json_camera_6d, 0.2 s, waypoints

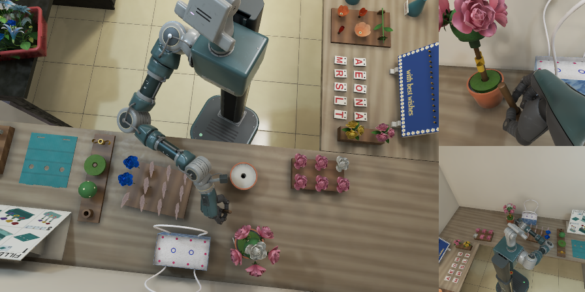R 29 252 1080, 60 39 70, -26 92 -29, 1, tips 17 34 106, 19 57 107, 7 44 68, -10 41 60, -21 40 55. Base. Camera 1238, 0 -22 -97
{"arm": {"position": [0.029, 0.252, 1.080], "rotation": [0.756, 0.000, -0.654, -0.255, 0.921, -0.295], "gripper": 0.001, "thumb": [0.017, 0.034, 0.106], "index": [0.019, 0.057, 0.107], "middle": [0.007, 0.044, 0.068], "ring": [-0.010, 0.041, 0.060], "little": [-0.021, 0.040, 0.055]}, "base": [0.000, 0.000, 0.000]}

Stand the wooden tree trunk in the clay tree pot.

{"arm": {"position": [0.027, 0.243, 1.059], "rotation": [0.661, -0.049, -0.749, -0.235, 0.934, -0.269], "gripper": 0.000, "thumb": [0.017, 0.035, 0.106], "index": [0.019, 0.056, 0.107], "middle": [0.007, 0.044, 0.069], "ring": [-0.010, 0.041, 0.060], "little": [-0.021, 0.040, 0.055]}, "base": [0.000, 0.000, 0.000]}
